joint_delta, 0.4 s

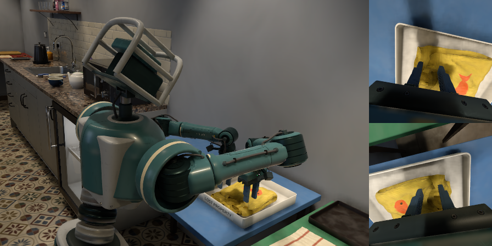R joints 104 24 -118 90 102 -67 -31, 497 -104 873, 3 1 -100, -100 -2 -3, 35. L joints 76 15 -80 84 -105 95 155, 486 27 872, 2 1 -100, 100 -2 2, 35. Torso joints 355. Base. Camera -380 -802 1507, 58 75 -31, 80 -60 5

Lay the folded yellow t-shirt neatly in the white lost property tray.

R465480483463497523484500 L474492487461489472472503
